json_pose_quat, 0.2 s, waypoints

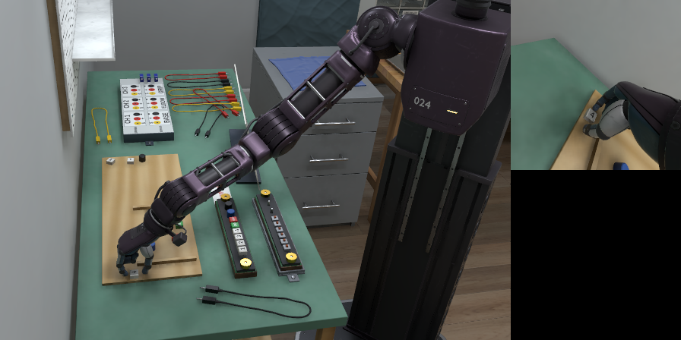R 552 -441 21, 0 0 -100, 72 -70 0, 17, tips 12 19 105, 13 60 106, 5 37 62, -8 34 55, -18 32 50. Base. Camera 1223 226 896, -73 -42 -54, -54 84 7
{"arm": {"position": [0.552, -0.441, 0.021], "rotation": [0.001, -0.921, -0.389, -0.001], "gripper": 0.017, "thumb": [0.012, 0.019, 0.105], "index": [0.013, 0.060, 0.106], "middle": [0.005, 0.037, 0.062], "ring": [-0.008, 0.034, 0.055], "little": [-0.018, 0.032, 0.050]}, "base": [0.000, 0.000, 0.000]}

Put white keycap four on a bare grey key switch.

{"arm": {"position": [0.552, -0.440, 0.022], "gripper": 0.007, "thumb": [0.013, 0.025, 0.105], "index": [0.013, 0.054, 0.106], "ring": [-0.008, 0.034, 0.056], "little": [-0.017, 0.032, 0.049]}}
